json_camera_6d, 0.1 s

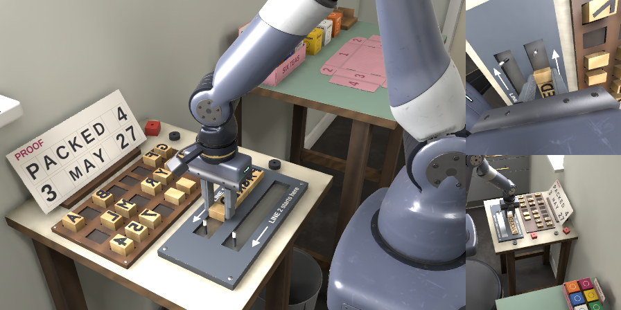R -24 96 869, 1 82 57, -86 -28 42, 33. Base. Camera 607, -1 -82 -57
{"arm": {"position": [-0.024, 0.096, 0.869], "rotation": [-0.505, 0.501, -0.703, -0.863, -0.279, 0.421], "gripper": 0.033}, "base": [0.000, 0.000, 0.000]}

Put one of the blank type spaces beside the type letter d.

{"arm": {"position": [-0.022, 0.098, 0.873], "rotation": [-0.505, 0.502, -0.703, -0.863, -0.279, 0.421], "gripper": 0.025}, "base": [0.000, 0.000, 0.000]}
